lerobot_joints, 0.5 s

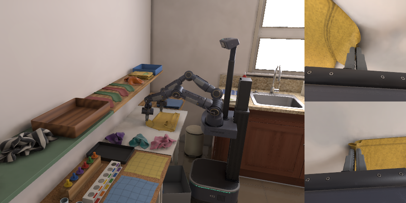R joints 4 62 7 65 -33 53 -75, 627 -198 771, 8 0 -100, -100 -6 -8, 4. L joints -5 72 1 44 -16 59 -63, 688 114 787, 12 -12 -99, 96 27 8, 2. Torso joints 469. Base. Camera 70 2009 1670, 27 -90 -33, -96 -29 1
{"right_j1.pos": 4.3, "right_j2.pos": 61.6, "right_j3.pos": 7.1, "right_j4.pos": 65.4, "right_j5.pos": -33.3, "right_j6.pos": 52.8, "right_j7.pos": -74.8, "right_grip.pos": 3, "left_j1.pos": -4.8, "left_j2.pos": 71.8, "left_j3.pos": 0.5, "left_j4.pos": 44.2, "left_j5.pos": -16.3, "left_j6.pos": 59.2, "left_j7.pos": -63.3, "left_grip.pos": 2, "t1.pos": 469.5, "forward.pos": 0.0, "left.pos": 0.0, "turn_left.pos": 0.0}

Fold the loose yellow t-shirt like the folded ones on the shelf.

{"right_j1.pos": 2.8, "right_j2.pos": 50.8, "right_j3.pos": 3.9, "right_j4.pos": 83.6, "right_j5.pos": -37.8, "right_j6.pos": 36.5, "right_j7.pos": -67.4, "right_grip.pos": 1, "left_j1.pos": -11.7, "left_j2.pos": 52.2, "left_j3.pos": -3.3, "left_j4.pos": 75.3, "left_j5.pos": -22.7, "left_j6.pos": 42.0, "left_j7.pos": -59.1, "left_grip.pos": 3, "t1.pos": 469.4, "forward.pos": -0.1, "left.pos": 0.1, "turn_left.pos": 0.0}
